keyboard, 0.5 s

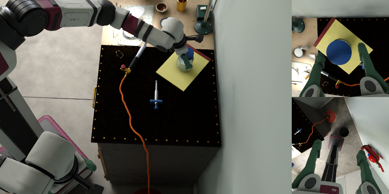R -145 790 183, 0 100 0, -73 0 -69, 100. L 199 1166 794, 34 94 9, 25 1 -97, 94. Camera 2116, 3 89 46, 100 -3 0

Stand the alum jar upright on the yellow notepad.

L> a22 r61 s6 z6
